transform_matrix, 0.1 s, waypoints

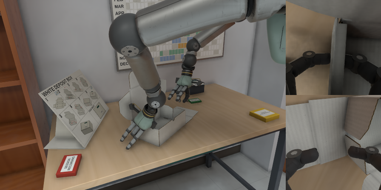R 522 -177 83, -2 40 -92, 0 92 40, 40, tips 0 -30 129, 23 103 129, 0 28 131, -23 103 129. L 584 133 20, 50 -2 -87, -1 -100 1, 4, tips 0 12 127, 23 -78 145, 0 -10 129, -23 -89 140. Base. Camera 46 733 511, 59 -72 -35, -79 -62 -6
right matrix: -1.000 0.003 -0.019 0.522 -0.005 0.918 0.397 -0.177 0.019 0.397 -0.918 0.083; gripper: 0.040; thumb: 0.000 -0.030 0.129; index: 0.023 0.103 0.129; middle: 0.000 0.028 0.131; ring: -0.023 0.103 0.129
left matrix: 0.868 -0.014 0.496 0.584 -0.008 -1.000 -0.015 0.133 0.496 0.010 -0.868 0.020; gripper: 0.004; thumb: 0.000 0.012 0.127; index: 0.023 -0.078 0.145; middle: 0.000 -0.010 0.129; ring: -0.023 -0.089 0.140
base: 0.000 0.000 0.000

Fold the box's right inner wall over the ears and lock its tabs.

right matrix: -0.999 0.038 0.008 0.531 0.039 0.979 0.200 -0.249 0.000 0.200 -0.980 0.066
left matrix: 0.866 -0.019 0.499 0.583 -0.005 -1.000 -0.029 0.135 0.500 0.022 -0.866 0.004; gripper: 0.000; thumb: 0.000 -0.001 0.120; index: 0.023 -0.077 0.146; middle: 0.000 0.013 0.114
